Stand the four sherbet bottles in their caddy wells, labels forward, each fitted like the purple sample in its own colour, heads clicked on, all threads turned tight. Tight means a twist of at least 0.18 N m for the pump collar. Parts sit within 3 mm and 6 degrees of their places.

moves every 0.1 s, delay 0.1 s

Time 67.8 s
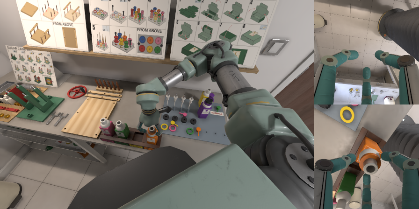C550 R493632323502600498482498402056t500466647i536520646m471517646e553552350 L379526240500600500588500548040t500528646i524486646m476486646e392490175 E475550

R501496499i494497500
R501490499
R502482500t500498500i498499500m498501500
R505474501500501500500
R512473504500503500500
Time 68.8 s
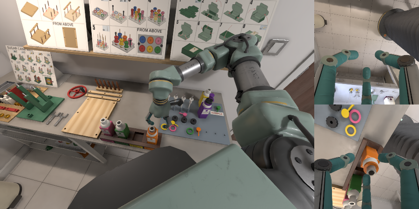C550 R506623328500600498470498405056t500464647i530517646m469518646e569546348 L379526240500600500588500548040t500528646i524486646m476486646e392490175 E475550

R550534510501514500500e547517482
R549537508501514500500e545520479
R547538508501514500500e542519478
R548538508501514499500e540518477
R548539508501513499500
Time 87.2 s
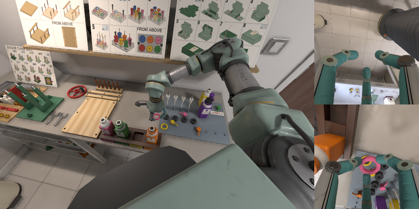C550 R493637345500600498545502589038t500481646i525515646m472516646e557548350 L379525240500600500588500548040t500528646i524486646m476486646e392490175 E475550

R445471488
R444470488500499501500
R444472488
R444474488
R443478487
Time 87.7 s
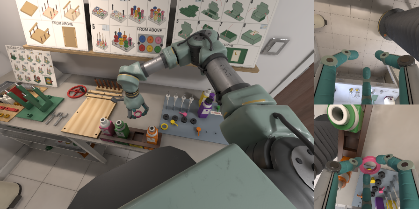C550 R468625340499600498544502590037t500482646i525516646m472516646e534542349 L379526240500600500588500548040t500528646i524486646m476486646e392490175 E475550

R442482487501500500500
R440489486
R440495485
R443501486
R449504487501500500500m514494495
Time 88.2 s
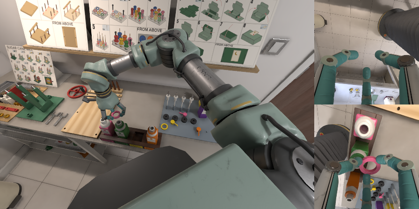C550 R441621334500600499544501590037t500482646i525516646m472516646e509542341 L379526240500600500588500548040t500528646i524486646m476486646e393490175 E475550

R461505491
R474504493
R488502496501500501500
hold
hold
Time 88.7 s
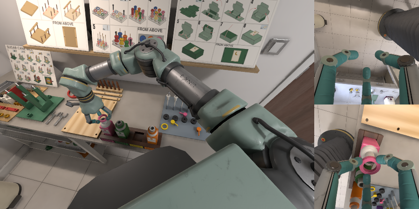C550 R430623331500600500545500590037t500482646i525516646m472517646e498545335 L379526240500600500588500548040t500528646i524486646m476486646e393490175 E475550

hold
R501498500
hold
Rt499507497m515494495
R500500499500500498500
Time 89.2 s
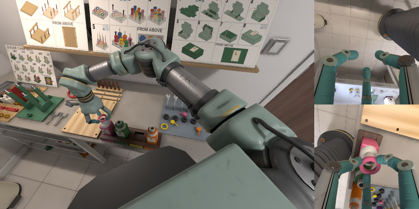C550 R429623331500600500544500590037t500482646i525516646m472517646e498545335 L379526240500600500588500548040t500528646i524486646m476486646e393490175 E475550

R499502499500500497500
R498504498500500497500
R499504499500500498500
R500505499
R502505500
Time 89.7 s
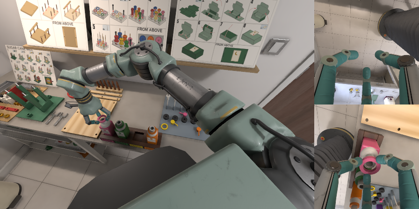C550 R428624331503600500544499590037t500482646i525516646m473517646e495546333 L379526240500600500588500548040t500528646i524486646m476486646e393490175 E475550

R502506499
R502505499
R502506499
R502505500
R502505500t499506498i489496497
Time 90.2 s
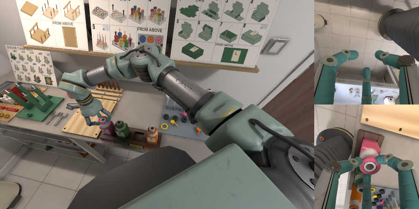C550 R428628331503600500544499590037t500482646i525516646m473517646e494548333 L379526240500600500588500548040t500528646i524486646m476486646e393490175 E475550

R502505499
R501505499
R501505499
R501505499t499506497m516493494
R502505500
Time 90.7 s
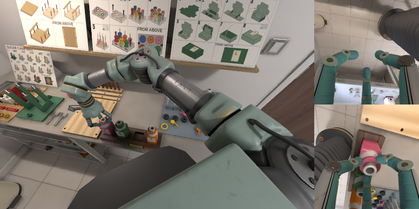C550 R428630331504600500544499590038t500482646i525516646m473517646e494549332 L379526240500600500588500548040t500528646i524486646m476486646e393490175 E475550

R502503500t499506497m515494494
hold
R502499499
hold
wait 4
Rt499504498i490496497m512494496
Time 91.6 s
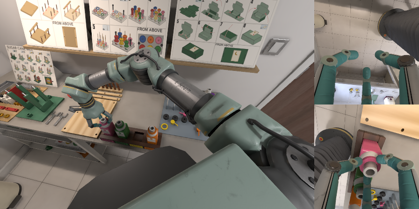C550 R428631331503600500544499590038t500482646i526516646m473517646e494550333 L379526240500600500588500548040t500528646i524486646m476486646e393490175 E475550

Rt500502500i496499499m505498499
Rt500499500i500501500m499500500
Rt500498500i502501500m499501500
Rt500497500i503502500m498502500
Rt500496500i503502500m497502500
R501498500t500488500i505503500m494503500
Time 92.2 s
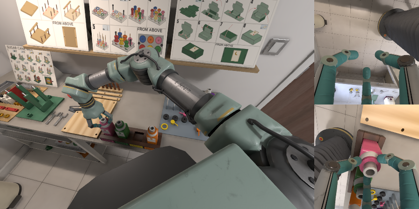C550 R429631331503600500544499590043t500479646i528517646m471518646e494550333 L379526240500600500588500548040t500528646i524486646m476486646e393490175 E475550

Rt500488500i503501500m497501500
Ri500499500m500499500
Rm503497500
Rm503497500
R502493499
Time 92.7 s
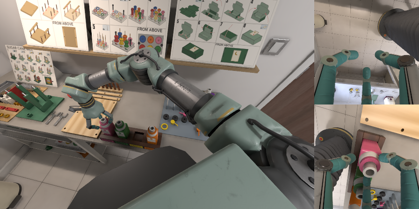C550 R428631331503600500544499590055t500466646i530518646m468519646e494550332 L379526240500600500588500548040t500528646i524486646m476486646e393490175 E475550

R502487499t500502500i499499500
R504479500t500510500i491495500m508495500
R508474502500499500500t500511500i490494500m510494500
R519475508501498500500t500511500i490494500m510494500
R532480515502497500500t500505500i492495500m509495500
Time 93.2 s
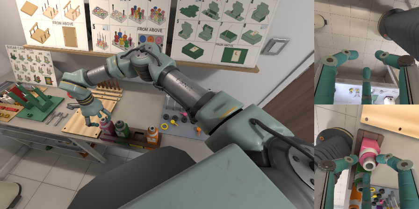C550 R429626331503600500544499590039t500474646i524514646m475514646e495546333 L379526240500600500588500548040t500528646i524486646m476486646e393490175 E475550

R545487523503496500500t500504500i496498500m504498500
R553492528503495499500t500501500i499499500
R557496531503495499500t500504499i496498498m504498498
R557497532503495499500t500501500i499499500m501499500
R557497532503495499500t500502499i497498499m503498499
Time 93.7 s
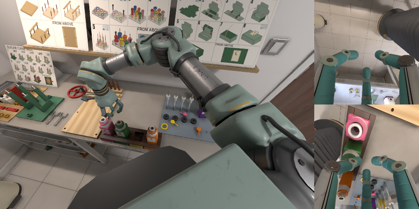C550 R450620343504600505538494592021t500482646i516509646m484509646e517538344 L379525240500600500588500548040t500528646i524486646m476486646e393490175 E475550

R557497531503495499500t500505498i493496497m507496497
R557498531504495499500t500499500i500500501m500501500
R557498531504495499500t500502500i497498499m503499499
R557498532504495499500t500498501i502501501m498501501
R557498532503495499500t500503499i496498498m503498499
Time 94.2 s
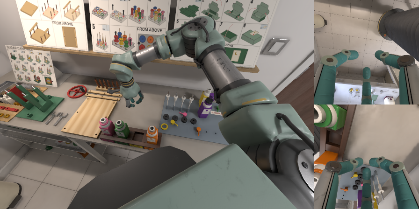C550 R474620358504599511530489595014t500484645i513507645m487508645e540534349 L379526240500600500588500548040t500528646i524486646m476486646e392490175 E475550

R557499532503495499500t500498501i503502502m497501502
R557498532504495499500
R557498532504495499500i504502502
R557499531504495499500
R554501530503495499500
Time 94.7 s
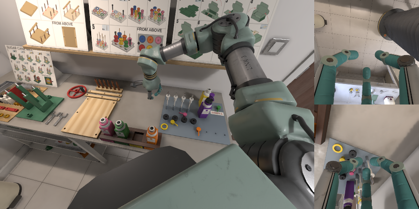C550 R496619371504599516523484596019t500482646i515509647m485508646e557533348 L379525240500600500588500548040t500528646i524486646m476486646e392490175 E475550

R550503528503496499500
R539504523503497499500
R528504516
R515503508
R507501503
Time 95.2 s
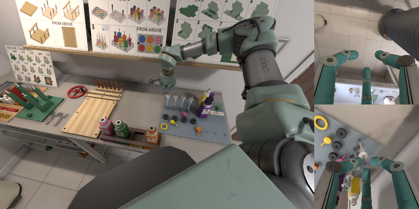C550 R516621384504598520517479596020t500482646i516509647m485509647e573534345 L379525240500600500588500548040t500528646i524486646m476486646e392490175 E475550

hold
hold
R501499499500499500500
hold
R501499499
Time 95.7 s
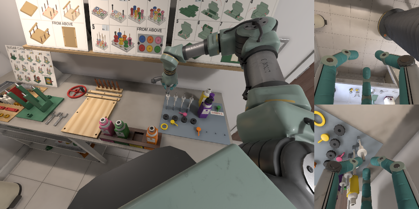C550 R517621384504598520517479596020t500482646i516509647m485509647e573534345 L379525240500600500588500548040t500528646i524486646m476486646e392490175 E475550

hold
R500502498499501500500
R501505498497501501500
R501512498495501502500
R502518498492500502500
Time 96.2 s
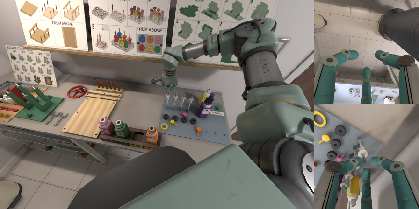C550 R517623384504598518517482597020t500482646i516509647m485509647e573535346 L379525240500600500588500548040t500528646i524486646m476486646e392490175 E475550

R502518498492500502500
R501514499494500502500
R500507500
R501503499
R501500499499500500500
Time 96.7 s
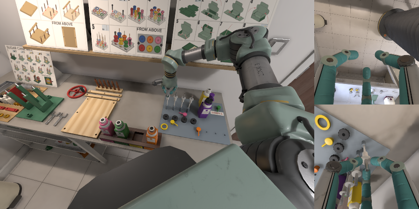C550 R517630383501600509518491598020t500482646i516509647m485509647e572540346 L379525240500600500588500548040t500528646i524486646m476486646e392490175 E475550

Rt500502500i497499500m502499500
Rt500505500i495497500m504498500
Rm504498500
Rt500505500i495497500m505498500
Rt500505500i495497500m505498500
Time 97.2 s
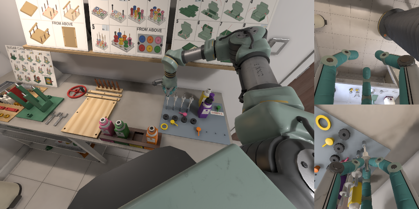C550 R518630384502600508518492598011t500486646i511507647m488507647e572541347 L379525240500600500588500548040t500528646i524486646m476486646e392490175 E475550

Rt500505500i495497500m505497500
Rt500501500i498499499m501499499
Rt500505497i492496495m507495495
Rt500510494i485492490m514492491
Rt500515491i481489486m519489487
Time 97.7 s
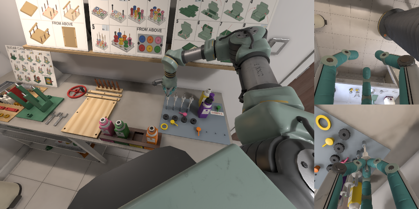C550 R518630384502600508518492598004t500490646i508505647m491505646e572541347 L379525240500600500588500548040t500528646i524486646m476486646e392490175 E475550

R501498499t500514492i482489487
R501493499
R500486499
R500474499i482490488
R500463499
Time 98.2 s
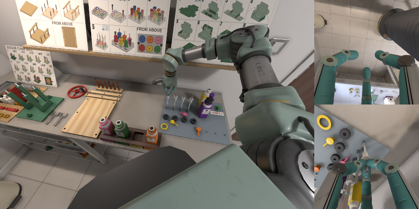C550 R517626383502600508518491598003t500491646i507504646m491505646e573538346 L379525240500600500588500548040t500528646i524486646m476486646e392490175 E475550

R497460496
R492464492
R479472485
R466477478
R454480472
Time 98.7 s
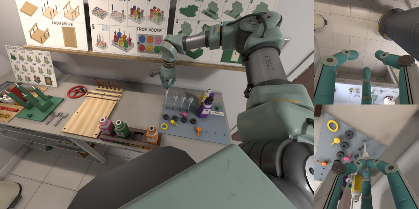C550 R513612380502600508518491598003t500491646i507504646m491505646e572531345 L379525240500600500588500548040t500528646i524486646m476486646e392490175 E475550

R449481470
R447481469
R447479469
R448479469499500501500
R448480469
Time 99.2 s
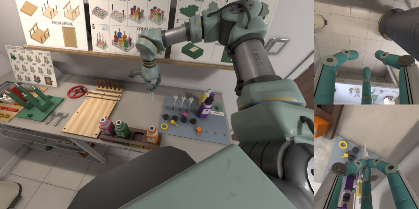C550 R488603366502600508518491598003t500491646i507504646m491505646e553524346 L379526240500600500588500548040t500528646i524486646m476486646e392490175 E475550

R448481469
R448481469499500500500
R448480469
R448481469
R448480469
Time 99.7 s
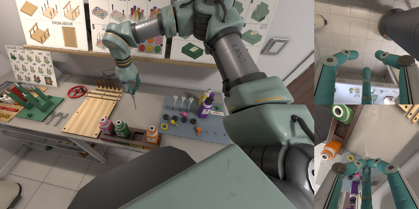C550 R467596354502600507518493598003t500491646i507504646m491505646e536520345 L379526240500600500588500548040t500528646i524486646m476486646e392490175 E475550

R448481470
R448480470499500501500
R449481469
R450483470
R454487472
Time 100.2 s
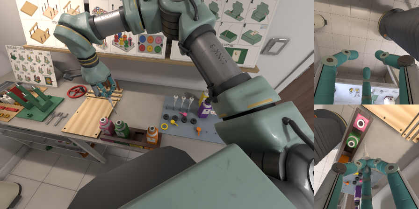C550 R443588340502600506518494598003t500491646i507504646m491505646e514517337 L379526240500600500588500548040t500528646i524486646m476486646e393490175 E475550

R463491478
R475494484
R487497491500500501500
hold
R501499499
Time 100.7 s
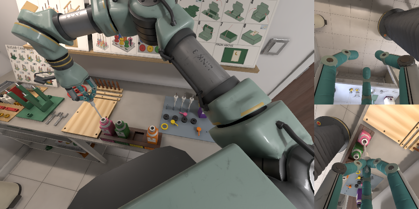C550 R430585332501600506518494598003t500491646i507504646m491505646e500517329 L379526241500600500588500548040t500528646i524486646m476486646e393490175 E475550

hold
hold
R501503500
R501509500500499499500
R501514500
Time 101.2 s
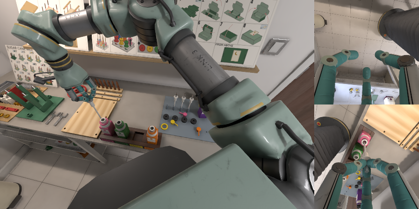C550 R429587333501600506518494598003t500491646i507504646m491505646e499518329 L379526240500600500588500548040t500528646i524486646m476486646e393490175 E475550

R502518500
R502524500
R502531500
R502539499
R502545499
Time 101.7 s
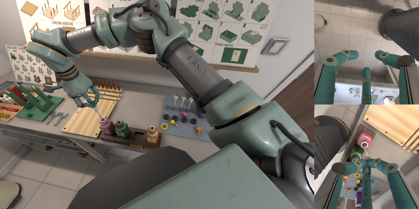C550 R429597333502600506517494598003t500491646i507504646m491505646e498523330 L379526241500600500588500548040t500528646i524486646m476486646e393490175 E475550

R502548499
R501547499
R501541499
R502534499
R502523500
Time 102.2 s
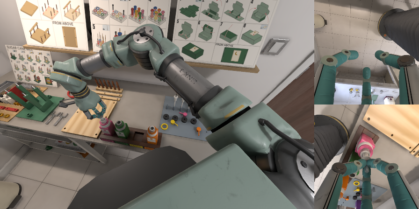C550 R429619333502600506517494598003t500491646i507504646m491505646e496538332 L379526240500600500588500548040t500528646i524486646m476486646e393490175 E475550

R502515499
R502507499t499513492i483491488m519490487
hold
hold
R501499500
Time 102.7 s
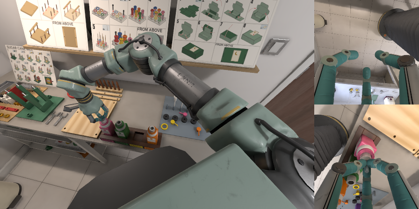C550 R429623333502600506517494598002t500491645i507504646m492505646e495541333 L379526240500600500588500548040t500528646i524486646m476486646e393490175 E475550

hold
hold
Rt500510495i487493492m514492491
Rt500503499i495497498m505497498
Rt500499500i501500500m499500500
Rt500498500i502501500m498501500
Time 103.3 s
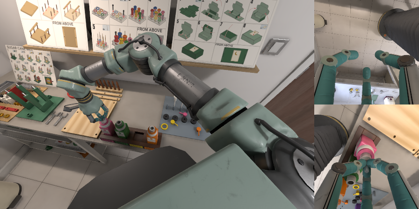C550 R429623333502600506517494598003t500490646i508504646m491505646e495541333 L379526241500600500588500548040t500528646i524486646m476486646e393490175 E475550

Rt500497499i503502499m498502499
Rt500497500m498502500
R502499499t500498500m498502500
Ri503502500m498501500
R502497499t500498501i503502501
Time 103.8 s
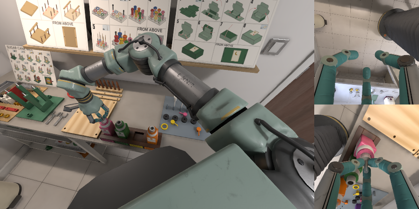C550 R429623333502600506517494598011t500486646i511506646m488508646e495541333 L379526241500600500588500548040t500528646i524486646m476486646e393490175 E475550

R502491499
R502484500t500497501i503502501m497501501
R506477501501500500500
R512476504t500498500
R526481510501500500500
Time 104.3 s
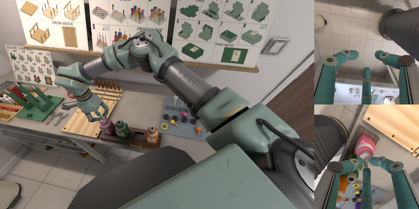C550 R430619333502600506517494598018t500483647i515509647m485509647e496538333 L379526240500600500588500548040t500528646i524486646m476486646e393490175 E475550

R540489517501500500500
R553497523502500500500
R560501527502500500500
R563502528502499499500
R563502528503499499500
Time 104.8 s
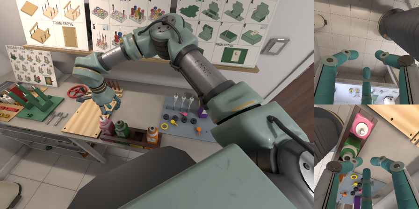C550 R447615341502600509517491598020t500482647i515509647m485509647e512531341 L379525241500600500588500548040t500528646i524486646m476486646e393490175 E475550

R563502527
R563503527503500499500
R564503528
R564503528503499499500
R564503528
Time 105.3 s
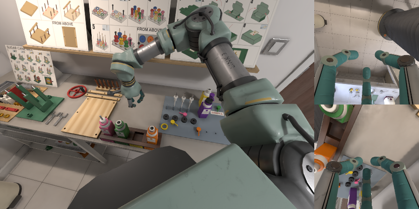C550 R474616354503599513516487598020t500482647i515509647m485509647e537529347 L379526240500600500588500548040t500528646i524486646m476486646e393490175 E475550

R563503528503499499500
R563503529
R563503528503499499500
R563503528e555510492
R562503528503499499500e555515490
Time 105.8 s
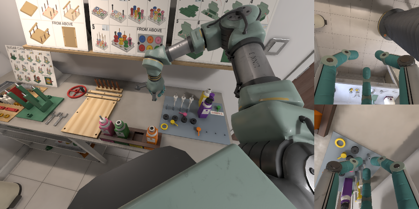C550 R501618367503599516515483598020t500482647i515509647m485509647e562529347 L379525240500600500588500548040t500528646i524486646m476486646e392490175 E475550

R560505527e551520489
R556507525503500499500e545520488
R544507519
R530506512
R515502506501500500500
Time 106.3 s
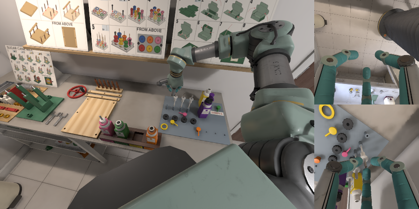C550 R526621379504598520514480597020t500482647i515509647m485509647e584536342 L379525240500600500588500548040t500528646i524486646m476486646e392490175 E475550

hold
hold
hold
hold
hold
